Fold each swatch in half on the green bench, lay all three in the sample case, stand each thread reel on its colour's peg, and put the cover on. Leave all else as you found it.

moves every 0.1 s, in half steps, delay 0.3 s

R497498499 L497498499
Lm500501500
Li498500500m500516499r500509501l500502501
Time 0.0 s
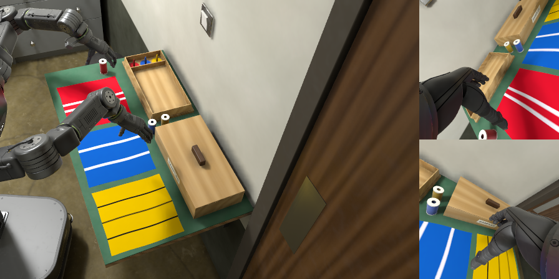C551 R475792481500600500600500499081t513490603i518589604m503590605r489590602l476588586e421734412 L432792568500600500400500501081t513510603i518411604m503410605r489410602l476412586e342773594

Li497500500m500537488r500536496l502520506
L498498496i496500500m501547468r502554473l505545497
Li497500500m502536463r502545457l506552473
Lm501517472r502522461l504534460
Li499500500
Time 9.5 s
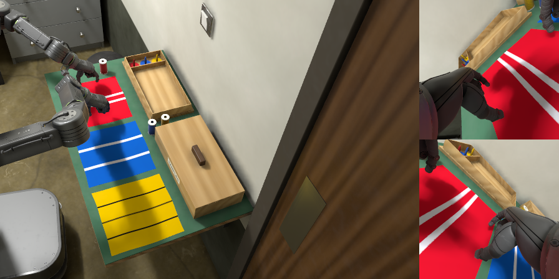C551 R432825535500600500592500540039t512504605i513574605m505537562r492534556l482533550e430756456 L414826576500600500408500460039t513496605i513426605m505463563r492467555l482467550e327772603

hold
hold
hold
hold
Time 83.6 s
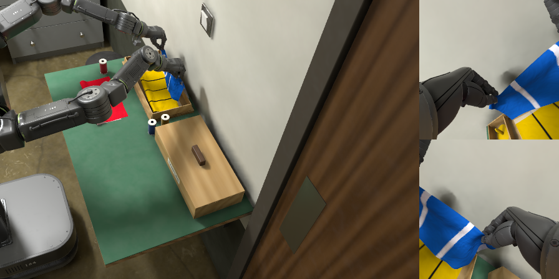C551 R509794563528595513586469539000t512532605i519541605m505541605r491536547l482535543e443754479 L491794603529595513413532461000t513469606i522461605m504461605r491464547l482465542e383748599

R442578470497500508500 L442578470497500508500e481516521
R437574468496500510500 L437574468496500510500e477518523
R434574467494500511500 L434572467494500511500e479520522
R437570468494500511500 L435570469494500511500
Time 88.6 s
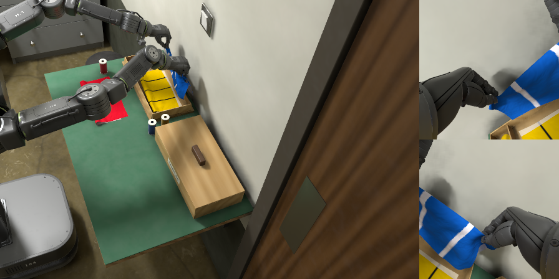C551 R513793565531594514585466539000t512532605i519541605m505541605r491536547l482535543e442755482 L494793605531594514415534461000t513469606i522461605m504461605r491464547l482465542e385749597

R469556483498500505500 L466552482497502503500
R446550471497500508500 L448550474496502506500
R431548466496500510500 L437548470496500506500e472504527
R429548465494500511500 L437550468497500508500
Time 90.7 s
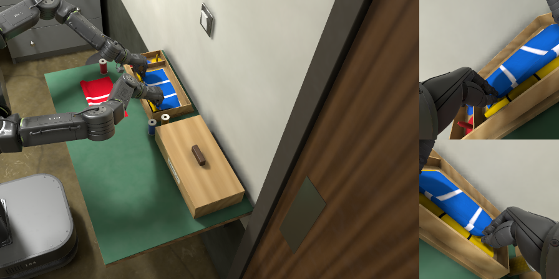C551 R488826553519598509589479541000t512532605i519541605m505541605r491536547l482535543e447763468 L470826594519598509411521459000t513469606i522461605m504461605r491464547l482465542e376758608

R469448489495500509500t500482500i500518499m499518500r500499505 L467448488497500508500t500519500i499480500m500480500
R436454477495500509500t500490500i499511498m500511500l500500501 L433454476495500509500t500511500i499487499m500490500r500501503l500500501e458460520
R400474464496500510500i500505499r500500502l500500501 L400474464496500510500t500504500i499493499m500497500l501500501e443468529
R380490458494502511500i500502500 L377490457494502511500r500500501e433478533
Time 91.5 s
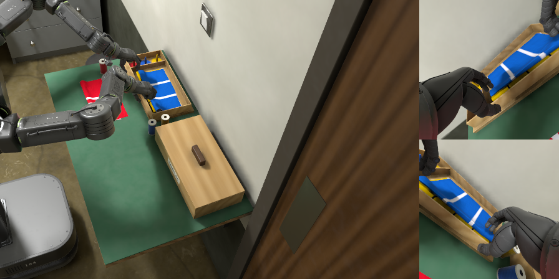C551 R471817548511599505590488541036t513515604i520564605m505564605r491534555l482534549e448754462 L453817588512599505410513459037t513486605i520436605m505436605r492466555l482467548e363750614

R369524453494500511500e474436537 L371524453494500511500e441514521
R379526456494502511500e473444544 L379526456496502510500e447516518
R404526463494502511500e478466540 L403526465496502510500
R431526471e483480536 L430526473
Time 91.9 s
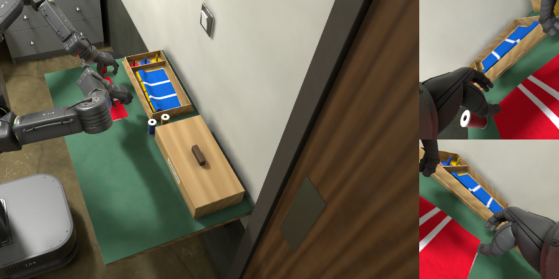C551 R448820541506600503591494541036t513515604i520564605m505564605r491534556l482533549e445744465 L430820581506600502409506459036t513485605i520436605m505436605r492466556l482467550e352751619

R460520482e489490524 L461518484498500505500
hold
hold
L498500496
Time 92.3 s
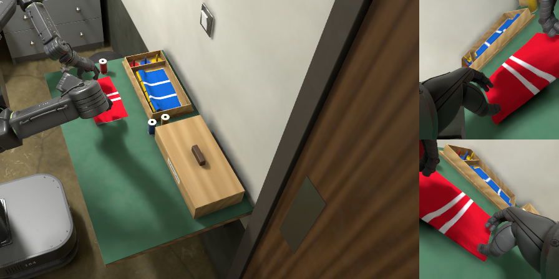C551 R433824535501600501591499540036t513515604i520564605m505564605r491534556l482533549e442739470 L415824576502600500408502460036t513485605i520436605m505436605r492466556l482467550e346753621

hold
hold
hold
R494514496500498500500 L491514495500498500500
R490530496500496500500 L483530492500494500500
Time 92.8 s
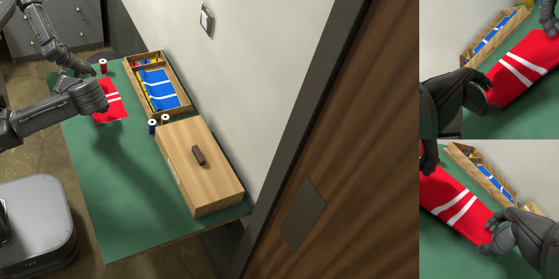C551 R430825535500600500591500540036t513515604i520564605m505564605r491534556l482533549e442738472 L413825575500600500408500460036t513485605i520436605m505436605r492466556l482467550e346754621

R490538496500494500500 L483538492
R495534498 L491532493
L496520495
R498508496
R498502496
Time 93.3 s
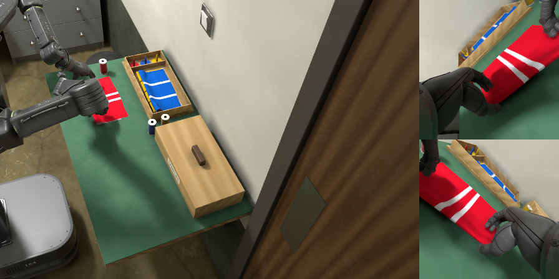C551 R429829534500600500591500542036t513515604i520564605m505564605r491534556l482533549e442741473 L411829575500600500409500458036t513485605i520436605m505436605r492466556l482467550e347757621

hold
hold
hold
hold
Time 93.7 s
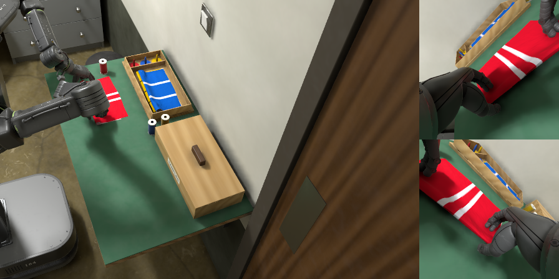C551 R429832534500600500590500543036t513515604i520564605m505564605r491534556l482533549e442743474 L410832574500600500410500457036t513485605i520436605m505436605r492466556l482467550e348758621

Rt500503500i500497500m500498500l501499501 Lt500497500i500502500m500503500
R502498499t500505500i500495500m500496500 L500498500t500495500i500505500m500505500
Ri500495500m500496500 L502500499t500495500m500505500
R504498500t500504500i500495500m500496500 L502500499t500495500i500504500m500505500
Rt500504500i500495500m500496500 L502498499t500496500i500504500m500505500
R502500499i500495500m500496500 L502498499t500496500i500504500m500505500
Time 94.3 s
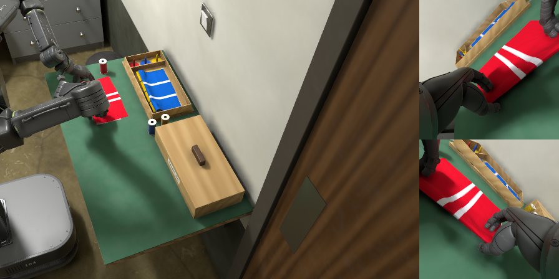C551 R429832534500600500590500543029t513518604i520559605m505560605r491534556l482533550e443743474 L410832574500600500410500457028t513481605i520440605m505440605r492466556l482467550e348758621

R502500499t500503500i500495500m500496500 L503498501t500496500i500504500m500506500
R502500499t500504500i500495500m500496500 Lt500496500i500504500m500506500
R502498499i500495500m500496500 L504498498t500496500i500504500m500506500
R502498499t500504500i500494500m500496500 L504500498t500495500i500504500m500506500
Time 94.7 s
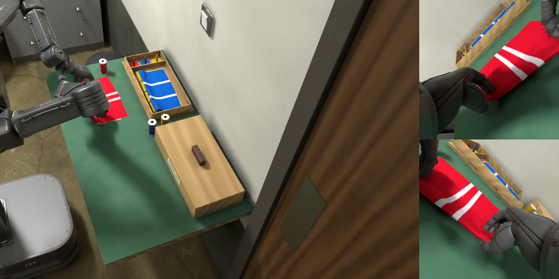C551 R430832535500600500590500543020t513522604i520554605m505556605r491534556l482533550e443743474 L411832575500600500410500457019t513477605i520445605m505446606r492466556l482467550e348758621

R504498498t500504500i500494500m500496500 L504500498t499495500i500505500m500506500
R504500500t500504500i500494500m500496500 L502500499t499495500i500505500m500506500
Rt500504500i500494499m500496500 L502498499t500495500i500505500m500506500
R502500499t500505500i500493499m500495500 Lt500495500i500505500m500506499
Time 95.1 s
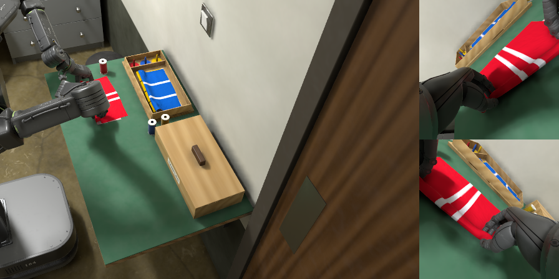C551 R431832535500600500590500543010t513526604i520547606m505551605r491534556l482533550e443743474 L412832575500600500410500457008t513471605i520449605m506453606r492466556l482467550e348758621

Rt500505500i500494498m500495500 Lt500494500i500505500m500506499
Rt500505500m500495500 Lt500493499i500506499
R502494499t500506500i499497499m500495500 L502496499t500494499i499507499
R503490501t500507499m500495500 L502492499t500496498i499507498m499503498
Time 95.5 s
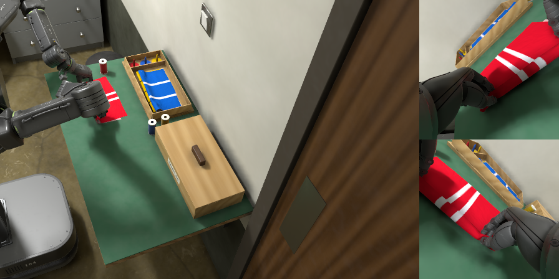C551 R431832535500600500590500543002t513530605i521542605m505546605r491534556l482533550e443743474 L412832575500600500410500457001t513469605i520454606m506457606r492466556l482467550e348758621

R505482502t500508499m500494499 L507484501t500493498i499503499m499505498
R508474503t500509497i498498499m499496498 L510474502t501485495i498504498m498508496r500500499l500500499
R510466502t501517494i497494498m499493496r500500498l500500498 L510464504t502479493i497506497m498510495r500500497l500500498e498476496
R512460503t502523491i496491496m498490494 L512460503t502475490i497509496m498512493l501500498
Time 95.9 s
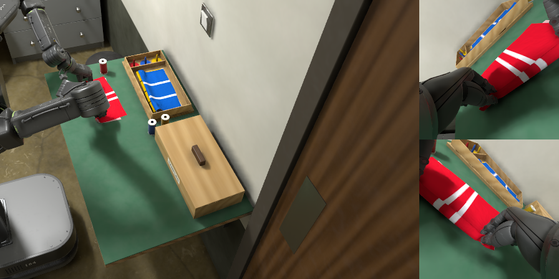C551 R432831535500600500590500543000t513530606i521541605m506543606r491534556l482533550e443743473 L412831575500600500410500457000t513469606i521458606m506458607r492466556l482467550e348758621

R512462503t503524490r500500497l501500498 L510462504l501500498
R510468504i497490496l501500498 L510468504r500500498l501499498
R507480501r500500498 L505480502r500500498
R502490499r500500498l500500498 Lt502478491r500500498l500500498
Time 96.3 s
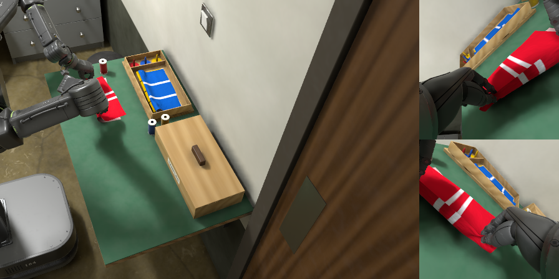C551 R433826536500600500590500543000t512531606i519541605m507542606r491534554l482533549e442739471 L415826576500600500410500457000t512466605i521457605m504459607r492466553l482467548e347754621

Rr500500498l500500498 Lr500500498l500500498
Rr500500498 L499498498r500500498
Rr500500498l500500498 Lr500500498l500500498
Rr500500498 Lr500499498l500499498
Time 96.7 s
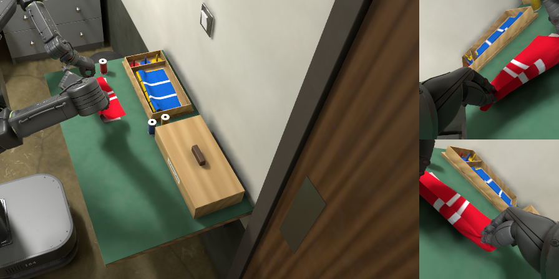C551 R435822537500600500590500543000t513531606i520541605m507542606r492534551l482533546e442737470 L416822577500600500410500457000t513466605i521458605m506458607r492466550l482466545e347752620

R502486499r500500498l500501498 L502486499
R504464500503500497500r500501498 L504464500502500499500
R510434504504500494500 L510432504504500494500r500499499
R515406505504500490500l500501499 L516404506505500491500e483458492
R528388510506500489500r500501499 L528388510506500489500
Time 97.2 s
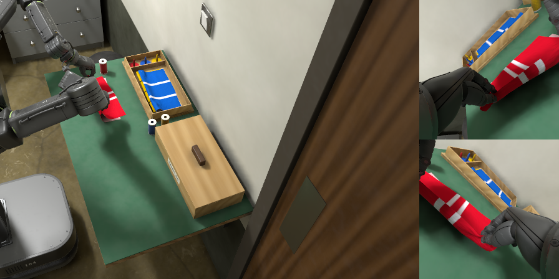C551 R435821537500600500590500543000t513531606i520541605m507542606r492534549l482533544e442737470 L416821577500600500410500457000t513466605i521458605m506458607r492465548l482465543e347752620

R543384514505502487500 L543384514508500488500r499499499
R563392521507502486500l500501500e480456469 L563392521508500488500
R583406526507502486500r500501499e486470478 L583408528507500486500
R598422530507502486500e494486485 L598424532505502487500
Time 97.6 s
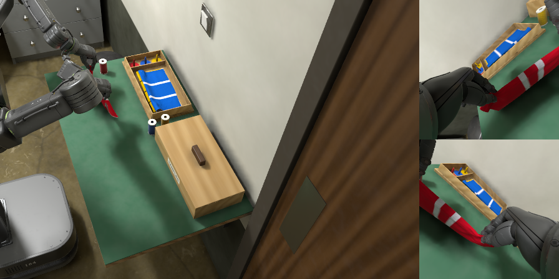C551 R439805539506600503590494543000t513531606i520541605m507542606r492535548l482534543e439729465 L420805579505600503410506457000t513466605i521458605m506458607r492465547l482465543e344746620

R605436533507502486500e500500496 L606436535507502486500
R613448535507502486500e505510507 L613448537507502486500
R616460538507500486500e510520518 L617460540507502486500
R619474541505500487500e512528528 L619474541507500486500
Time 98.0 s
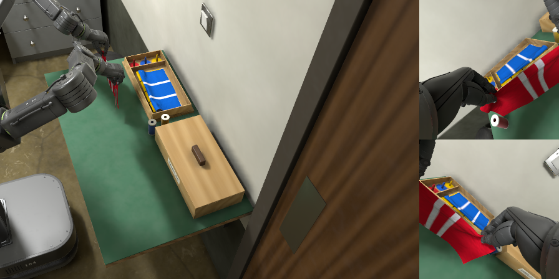C551 R456788544514599506590484541000t513531606i520541605m507542606r492536547l482535543e436723460 L437789584513599507410515458000t513466605i521458605m506458607r491464547l482465543e349739616

R622486542505500487500 L621484544505500487500
R623494543506500489500 L621494544505500487500e579512466
R623498543506500489500e522568547 L622500546506500489500e582518463
R621504544506500489500e519576555 L622504546508500488500e586524457
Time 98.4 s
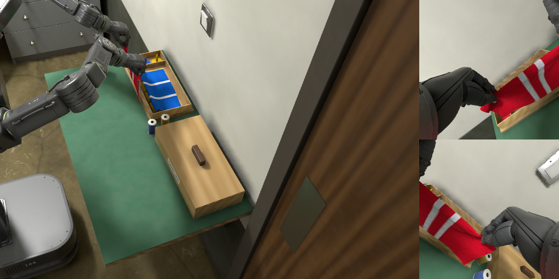C551 R474783550520598509589478541000t513531606i520541605m507542606r492536547l482535543e437725462 L455783590519598509411522459000t513466605i521458605m506458607r491464547l482465543e357737613

R620510542506500489500 L619508545506500489500e588534452
R610522538506500489500 L610520540506500489500e585542449
R595538534506500489500 L595538535504500490500e579554451
R567558526 L570556527505500491500e563556460
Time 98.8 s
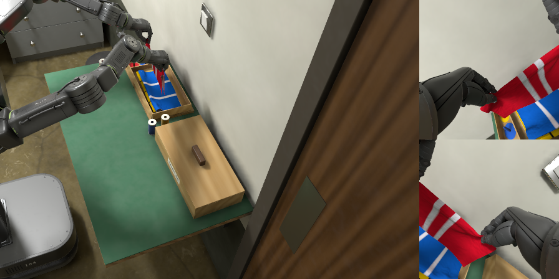C551 R498783559526596512587471540000t512531606i520541605m507542606r492536547l482535543e441737473 L480783599526596512413528460000t513466605i521458605m506458607r491464547l482465543e374741604

R539572514 L539572516e542554476
R510580502 L510580504e520544491
R483580492500500500500 L484582494500500500500
R461574480499500503500 L462574481499500503500
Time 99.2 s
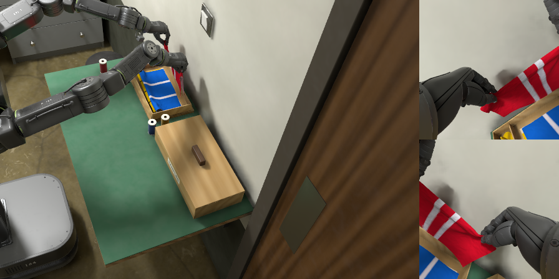C551 R512791564530594514586467539000t512531606i520541605m507542606r492536547l482535543e440749483 L494791604530595514414533461000t513466605i521458605m506458607r491464547l482465543e385749597

R442566470498500505500e520510461 L443566472496500506500
R431560466497500508500e522512454 L431560466497500508500
R429558465496500510500 L429560465496500510500
R431562466494500511500 L429564467496500510500
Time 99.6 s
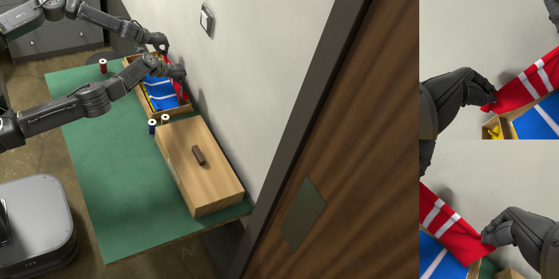C551 R509803563530595513586468539000t512531606i520541605m507542606r492536547l482535543e442752482 L491803603529595514414532461000t513466605i521458605m506459607r491464547l482465543e385753599

R434568467494500511500 L434568467494500511500
R442568470494500511500 L440566471494500511500e485518515
R452560475496500510500 L451558477496500510500
R466542482497500508500 L466542482497500508500
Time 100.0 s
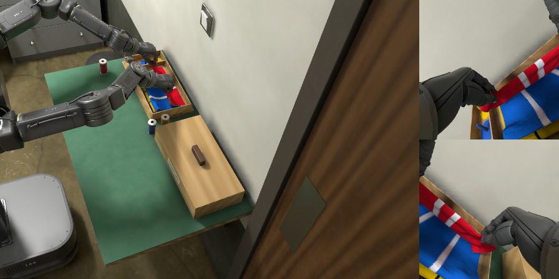C551 R496815557524596511588474540000t512531606i520541605m507542606r492536547l482535543e445754473 L477815597523597511412526460000t513466605i521458605m506458607r491464547l482465543e378756606

R480524489 L481524491
hold
hold
hold
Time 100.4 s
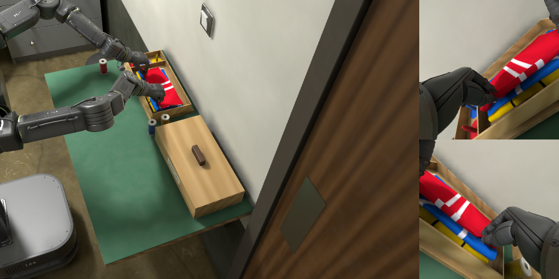C551 R489824554519598509589479540000t512531606i520541605m507542606r492536547l482535543e446756471 L471824594519598509411521459000t513466605i521458605m506458607r491464547l482465543e376758608

R499498498
hold
Rt502523491i497491496m497491495 Li496508497m498511494
Rt501512496i500501500m498500498r500499501l500500501 Lt501491496i499498500m500501497r500500501l500500501
R498492496t501492499i502516502m500514500r500499503l501498505 L498492496t500512500i500483501m500483500r500501503l501501504
R500476496499500503500t501480499i501524500m502525500r500499505l500499505 L500478496499502503500t499523499i500475500m499473499r501502507l501502505
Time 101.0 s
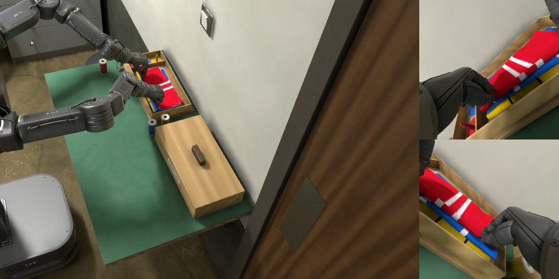C551 R489824553519598509589479540000t512531606i520541605m507542606r492536547l482535543e446757471 L470824594519598509411520459000t513466605i521458605m506458607r491464547l482465543e376758608

R499458487498500505500t500475499i500524499m501522500r500499505l500499503 L506466489498504505500t498529499i499476499m499476499r500501504l501502506
R491448458497500508500t500483500m500515500l500500501 L516458467499508507500t499519499m499484499
R480448428495500509500l500500501 L527460441499514507500t500508499r500500502l500500502
R470454400495500509500t500499500r500500502 L538470415499520507500e544482460
